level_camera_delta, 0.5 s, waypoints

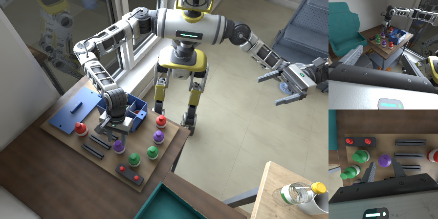R -151 720 302, -9 95 -31, -96 0 28, 46. L 400 517 419, -93 32 -20, -15 17 97, 110. Base. Camera 837, 4 85 53, 100 -5 0

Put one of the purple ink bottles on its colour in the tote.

R500527500501500500500 L500500500 B500500500
